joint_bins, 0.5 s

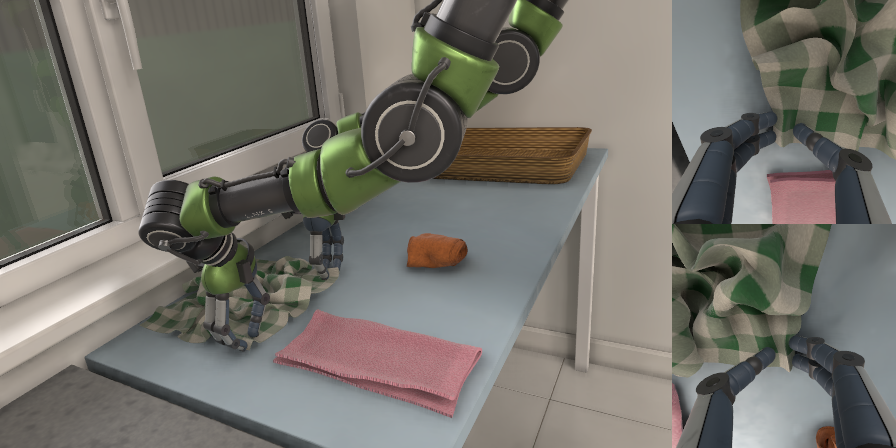R joints -21 28 48 42 -74 86, 565 40 797, 0 1 -100, 23 -97 -1, 16, tips 0 -18 145, 12 14 146, -12 16 146. L joints 15 22 57 37 -96 67, 562 284 797, 0 -1 -100, -11 -99 1, 17, tips 0 19 145, 12 -16 146, -12 -15 146. Torso joints 709. Base. Camera 12 787 1231, 54 -77 -35, -84 -53 -12

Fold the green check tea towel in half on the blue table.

126 129 127 128 129 129 4 128 132 128 128 122 128 128 123 128 126 127 130 128 128 130 7 128 124 128 128 133 128 128 134 128 128 128 128 128
